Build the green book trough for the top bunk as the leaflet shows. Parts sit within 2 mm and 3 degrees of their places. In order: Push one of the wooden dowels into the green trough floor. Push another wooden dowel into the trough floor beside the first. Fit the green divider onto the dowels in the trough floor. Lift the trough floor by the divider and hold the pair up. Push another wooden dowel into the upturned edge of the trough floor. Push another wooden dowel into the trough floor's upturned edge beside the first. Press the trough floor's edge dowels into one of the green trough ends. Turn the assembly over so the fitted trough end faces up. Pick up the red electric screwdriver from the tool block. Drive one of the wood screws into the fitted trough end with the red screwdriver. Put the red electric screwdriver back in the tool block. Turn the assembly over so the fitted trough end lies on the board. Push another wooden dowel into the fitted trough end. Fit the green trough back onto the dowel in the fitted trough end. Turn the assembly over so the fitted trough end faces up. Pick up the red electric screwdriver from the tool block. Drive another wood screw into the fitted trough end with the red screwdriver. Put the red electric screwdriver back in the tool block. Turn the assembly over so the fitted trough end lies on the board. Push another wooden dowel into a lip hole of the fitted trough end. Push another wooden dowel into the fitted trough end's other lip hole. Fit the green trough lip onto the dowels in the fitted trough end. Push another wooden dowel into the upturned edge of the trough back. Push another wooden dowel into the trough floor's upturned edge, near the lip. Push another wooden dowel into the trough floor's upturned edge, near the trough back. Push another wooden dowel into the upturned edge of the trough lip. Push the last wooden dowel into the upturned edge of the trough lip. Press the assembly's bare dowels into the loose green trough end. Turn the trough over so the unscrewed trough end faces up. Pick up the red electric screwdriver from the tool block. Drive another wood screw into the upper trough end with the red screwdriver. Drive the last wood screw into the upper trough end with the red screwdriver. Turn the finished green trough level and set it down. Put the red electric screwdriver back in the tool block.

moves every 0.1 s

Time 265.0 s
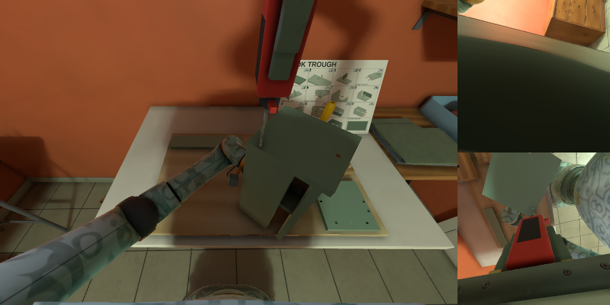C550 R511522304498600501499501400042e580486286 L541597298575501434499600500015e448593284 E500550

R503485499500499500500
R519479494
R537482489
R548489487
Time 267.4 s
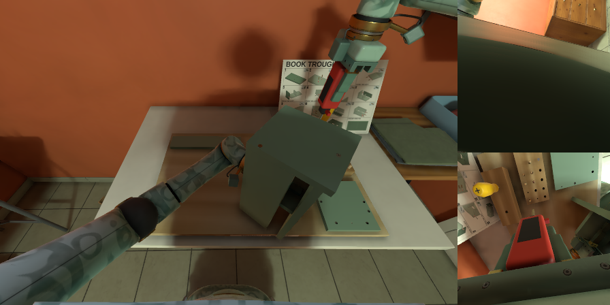C550 R565564354498600499498499400042e601513291 L541597298576501435499600500015e447594283 E500550

R496520549
R495518545
R496517540
R497516531
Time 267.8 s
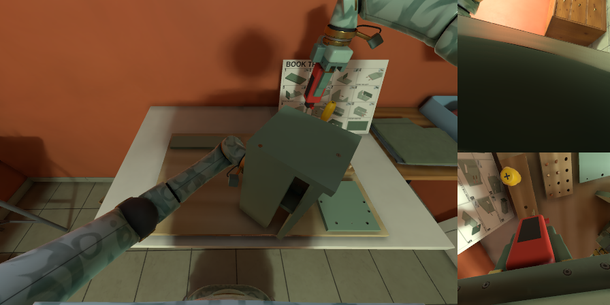C550 R564572373498600499498499400042e581520303 L541597298576501435499600500015e447594283 E500550

R498515517
R499512506
hold
hold
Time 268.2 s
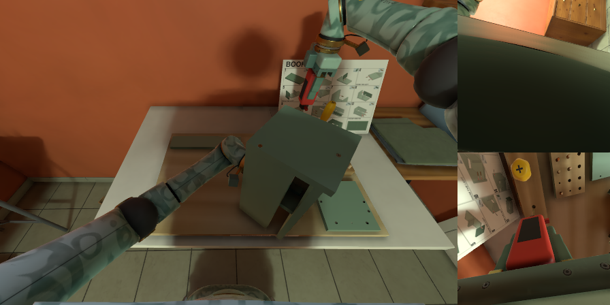C550 R563578377498600500499500400042e574525306 L541597298576501435499600500015e447594283 E500550

hold
hold
R500499500
Le496497504
Le490490512
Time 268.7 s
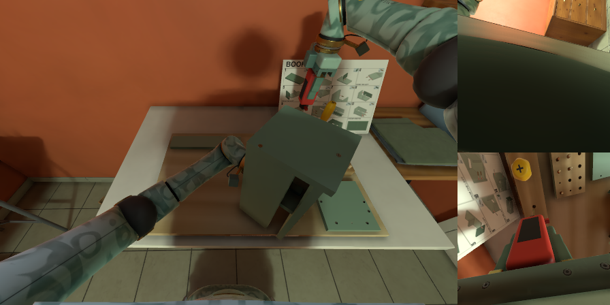C550 R563578378498600500499500400042e574525306 L541597298576500435500600500015e447593284 E500550

L500500500e487484517
Le487481519
R500499499 Le489478519
Le492477519
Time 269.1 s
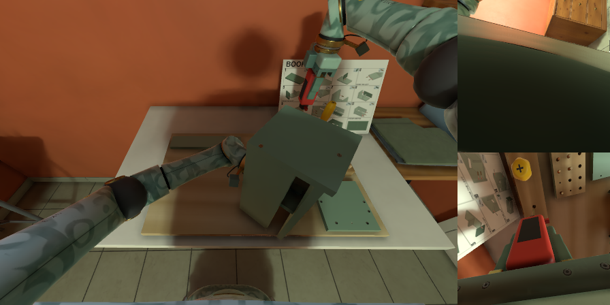C550 R563578377498600500499500400042e574525306 L541597298576500435500600500015e441586291 E500550

Le495476518
L500500500e498475517
Le501474516
Le503474514
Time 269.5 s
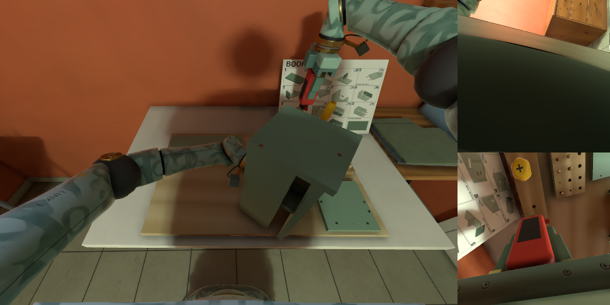C550 R563578377498600500499500400042e574525306 L541597298576500436500600500015e440575299 E500550

Le505473513
Le508473511
L500500500500500500500e508480508
Le505491503
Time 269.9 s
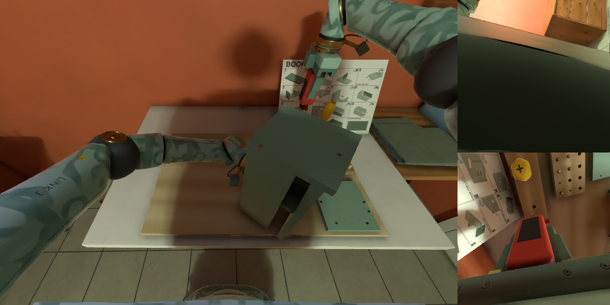C550 R563578377498600500499500400042e574525306 L541597298577500436500600500015e442564304 E500550

hold
hold
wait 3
R501500499 L499495499
R502502498 L499489500499500500500
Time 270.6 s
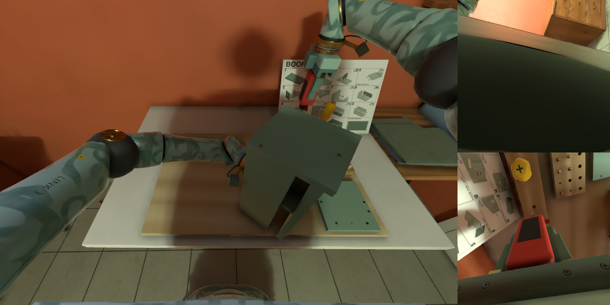C550 R564578377498600500499500400042e574525305 L541597298577501436499600500015e442563304 E500550

R503503497 L496480504493500502500
R503503496 L492475507487500505500
R501506497 L489476509484500507500
R500510498 L489479510484500507500
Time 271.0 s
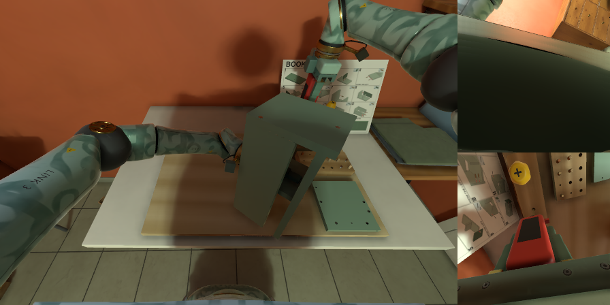C550 R564582377498600500499500400042e577526305 L537588301577495436491598481015e438560305 E500550

R500517499 L490483511484500507500
R500522499 L491485510483500507500e496491503
R499525499 L491487508483500508500
R499523499 L492488507484500508500
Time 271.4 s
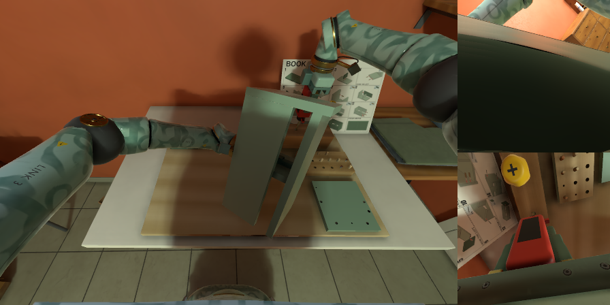C550 R564592376498600500499499400042e578530305 L533583306578488439479587456015e436556306 E500550

R499518499 L493489507484500507500
R500513499501500500518 L493490507484500506500
R500506499 L493491507485500507500
L494492506485500507500
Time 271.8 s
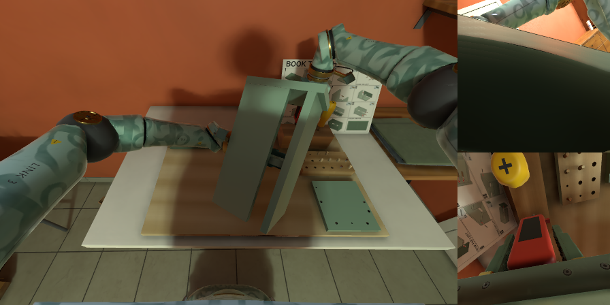C550 R564597377498600500499500400060e579534305 L531580310580482443470571436015e434555306 E500550

L495493505485500507500
L495494505484499507500
L495494505484499507500e495494501
R500496499 L495495505485500507500e496493501
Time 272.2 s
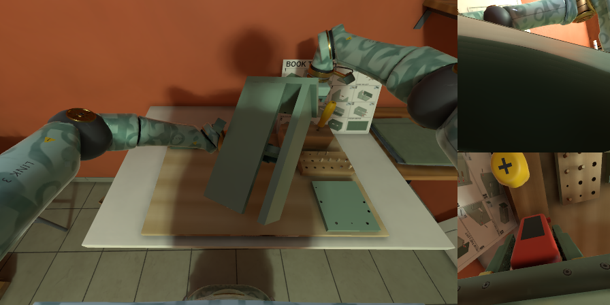C550 R565597377498600500499500400060e579534305 L528578312583477449464548420015e431553306 E500550

R500479498 L496495504485500507500e496494501
R500460498 L496496504485500507500e495494501
R500450498 L496496503485500507500e495494501
R499453498 L496496503485500507500e495494501
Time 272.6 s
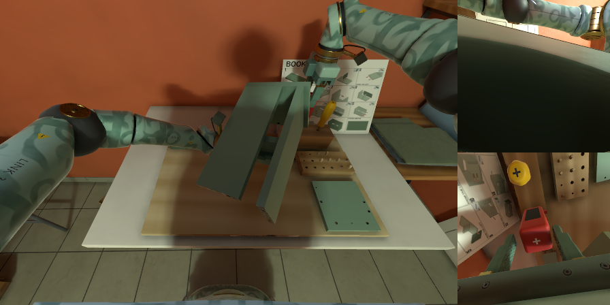C550 R565581377498600501498501400060e579527305 L527578315586475455460521411015e429551307 E500550

R499470498 L497496504485500507500e494493500
L497496504485500507500e496493501
L497497503485500507500e496492501
L497497503485500507500
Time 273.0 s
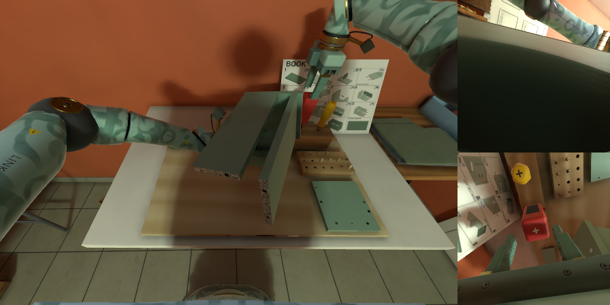C550 R564576376498600500499500400060e577523304 L525577317589475462459492409015e427548307 E500550

R500499499 L497497503485500507500
L497497503485500506500e490498498
L497497503485500506500
L497498504485500507500
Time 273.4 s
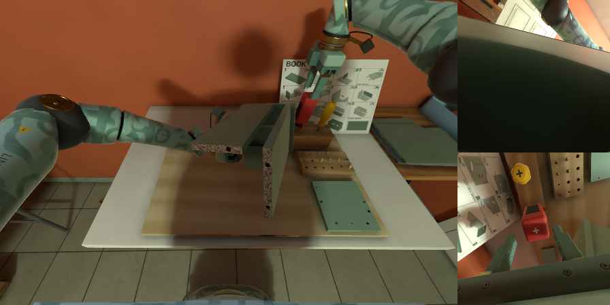C550 R564576376498600500499500400060e577523304 L524577319592476469461464415015e425547307 E500550

L497497504485500507500e492495499
L497498503485499507500e490497498
L496497503485499506500
L496498504485500507500e490497498
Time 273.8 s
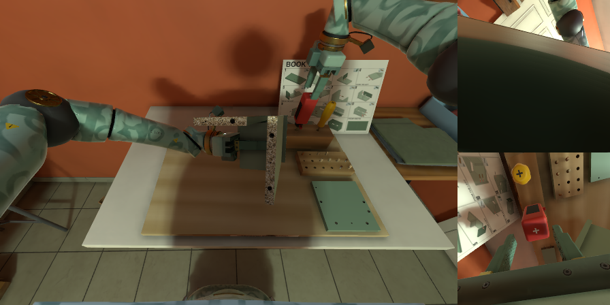C550 R565576377498600500499500400060e577523305 L523577321594479475467442425015e421544306 E500550

L496499504485501507500
L496499504485500506500
L495498505485500506500e494494499
R500497496500500499460 L495499505485500507500e493496499
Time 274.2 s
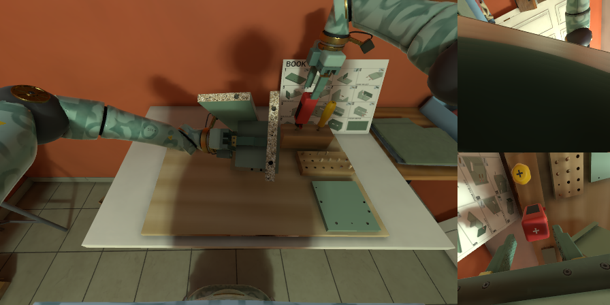C550 R565576376498600500499500400055e577523304 L521578324597485479476419446015e418542306 E500550

R502492485501497496460 L495500505487500507500e492497498
R504486473502495493478 L495501505488500506500e494498498
R506487462502493491500 L494501505488500505500e494499498
R505497455502491488500 L492504507486500506500e495500499
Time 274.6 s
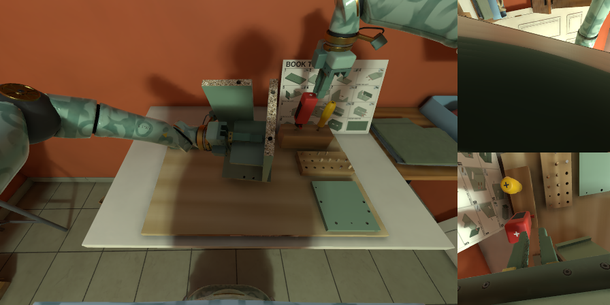C550 R566572365509600503507503400017e590516299 L518580326598491482485407465015e416541306 E500550

R504513457503489486500 L490508510485500507500e496502499
R504529466503488486500 L488512513484500507500e497504499
R504541479502488487500 L486518515484500507500e499509499
R503548490502488488500 L484523517485500506500e501515499
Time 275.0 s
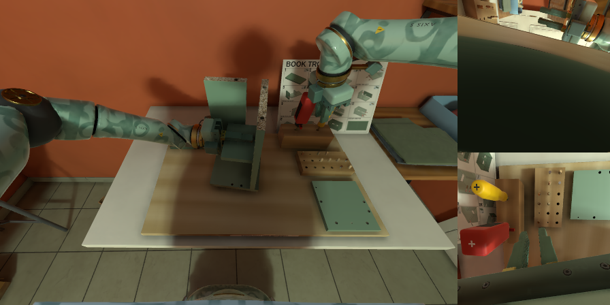C550 R568583353526596510523504403017e600517293 L514586332598497483495401488015e415543305 E500550

R502549499503488488500 L487522514490500505500e501517498
R501549503503488487500 L494516506496499502500e500515498
R501548505503488488500 L499507500500499500500e500510499
R500549506503487488500 L500502498e500505500
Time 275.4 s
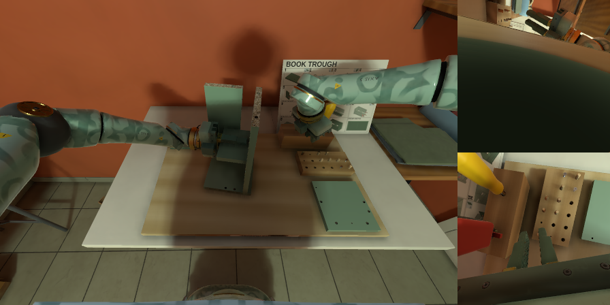C550 R569607354542589521543501410017e595526298 L510593335599500483500400499015e415549305 E500550

R500542506503490491500 Le500504500
R499528504502494495500
R500514501
R500505499
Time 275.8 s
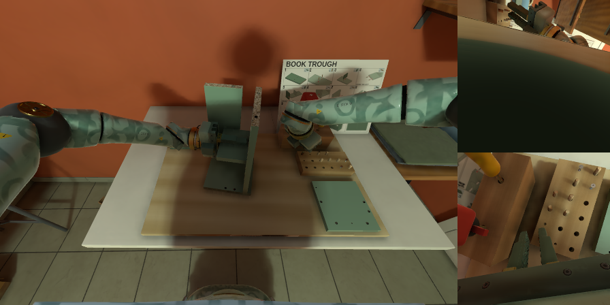C550 R569618356546585526550500413017e591533301 L510593335599500483500400499015e415549304 E500550

hold
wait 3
R500498499
hold
R500498499
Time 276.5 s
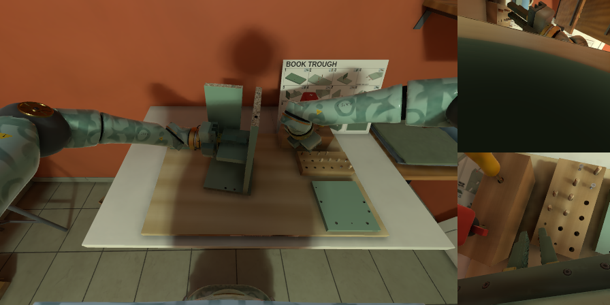C550 R568618356546585526550500413017e591533301 L510593335599500483500400499015e415549304 E500550

hold
hold
hold
R501505496501500499500
R502511494
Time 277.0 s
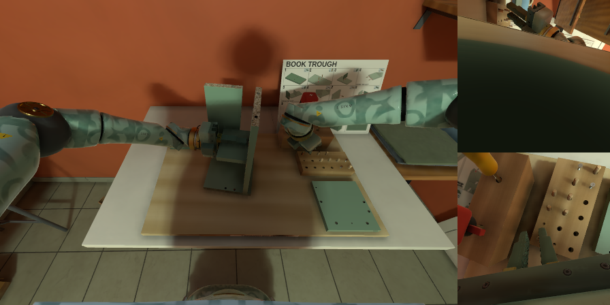C550 R569619355546585527550500413017e591534301 L510593335599500483500400499015e415549304 E500550

R502514495
R501513497
R500507499
hold
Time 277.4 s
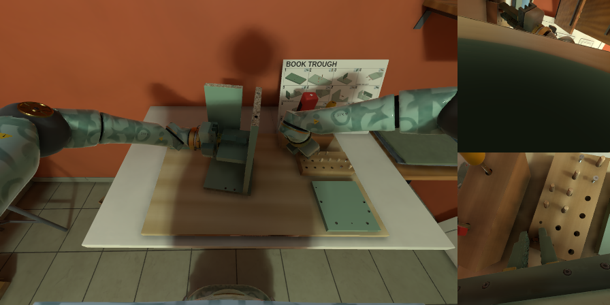C550 R569624354546584527550500413017e590537301 L510594335599500483500400499015e415549304 E500550

hold
R500499499500500500483
hold
hold
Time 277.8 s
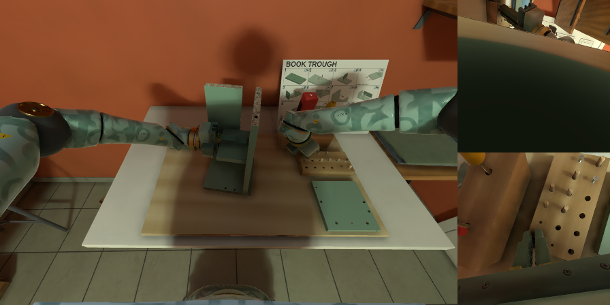C550 R569624354546584527550500413006e590537301 L510594335599500483500400499015e415549304 E500550

hold
R500497499
R500488499
R499478498
R497478496500499500500
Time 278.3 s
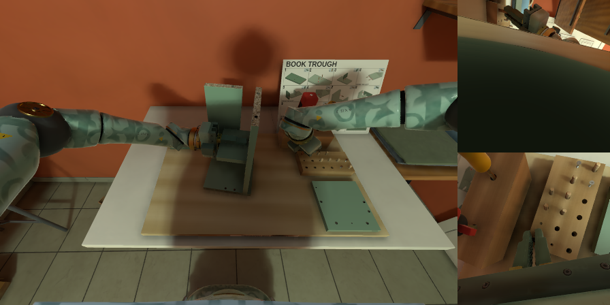C550 R569619354546584527550500413006e591534301 L510594335599500483500400499015e415549304 E500550

R493484491500496500500
R485489480500492500500 L500500499
R476492469500488500500
R473493463500485499500
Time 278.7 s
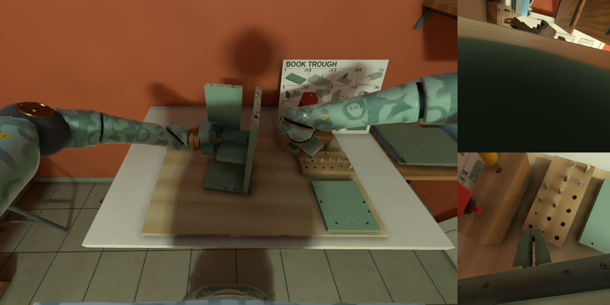C550 R563614346543585532559501420006e593528299 L510594335599500483500400499015e415549305 E500550

R473493463499485499500
R474493462499485500500
R474493462499485500500
R475494461500485500500
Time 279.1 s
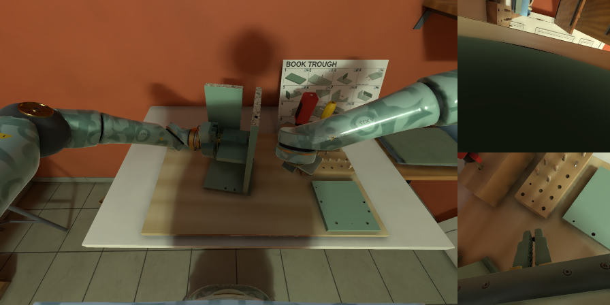C550 R551611331535585541576500435006e592524299 L510594335599500483500400499015e415549305 E500550

R474496462500485500500
R471500464500486500500
R468504467499488499500
R463508473499491499500
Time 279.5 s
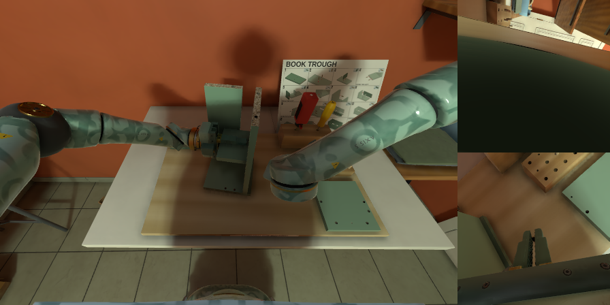C550 R539611315526584547588500452006e582522303 L510594335599500483500400499015e415549305 E500550

R459508480500493500500
R457503484500494501500e458511509
R456498487500493501500e462508506
R455498495500490500500
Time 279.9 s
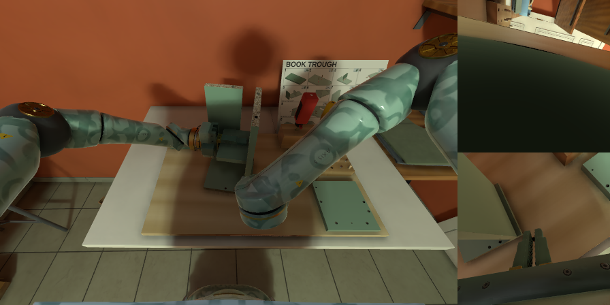C550 R521612308521584549592500461006e564526307 L510594335599500483500400499015e416549305 E500550

R456501506499487500500
R461507518499485500500
R468513527500485501500
R483517530500490501500
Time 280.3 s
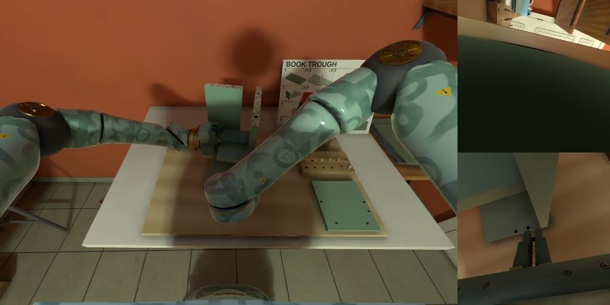C550 R504615314511585552598499480006e555529308 L510594335599500483500400499015e416549305 E500550

R496517528
R502513517
R502508506
R500503501
